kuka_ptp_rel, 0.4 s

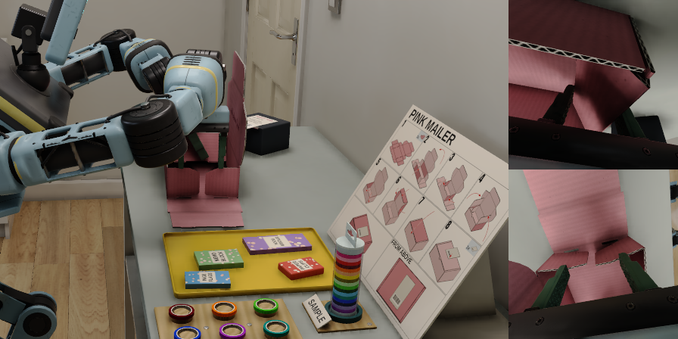R joints 145 22 -86 93 105 -101 -14, 524 -73 82, 0 -2 -100, -100 6 0, 75. L joints 148 38 -97 118 78 -82 79, 553 135 42, 48 -1 -88, 5 100 2, 55. Torso joints 203. Base. Camera 330 -1576 599, 19 92 -33, 98 -19 5

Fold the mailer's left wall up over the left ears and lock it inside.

R: PTP_REL {A1 0.03, A2 -0.06, A3 0.00, A4 -0.06, A5 0.01, A6 -0.02, A7 0.00}
R: GRIP(75.1)
L: PTP_REL {A1 1.53, A2 -0.80, A3 -3.33, A4 2.58, A5 -6.32, A6 -1.24, A7 2.56}
L: GRIP(55.1)
